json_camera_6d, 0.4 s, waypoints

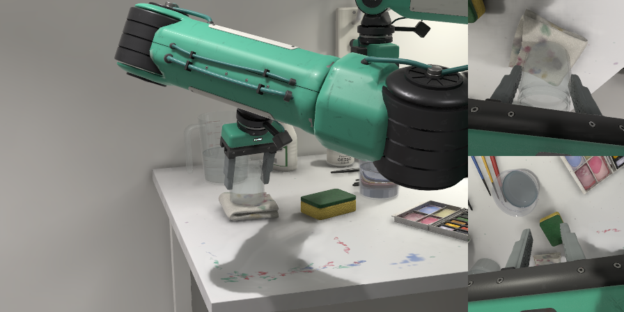R 272 -101 1519, 2 96 27, 27 25 -93, 40. L 26 46 1524, -9 84 54, -92 13 -36, 67. Camera 516, -3 -96 -26
{"right": {"position": [0.272, -0.101, 1.519], "rotation": [0.962, -0.088, 0.258, 0.272, 0.251, -0.929], "gripper": 0.040}, "left": {"position": [0.026, 0.046, 1.524], "rotation": [0.372, 0.530, -0.762, -0.924, 0.130, -0.360], "gripper": 0.067}}

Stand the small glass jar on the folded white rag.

{"right": {"position": [0.272, -0.101, 1.519], "rotation": [0.962, -0.088, 0.258, 0.272, 0.252, -0.929], "gripper": 0.040}, "left": {"position": [0.026, 0.052, 1.526], "rotation": [0.372, 0.531, -0.761, -0.924, 0.130, -0.360], "gripper": 0.057}}
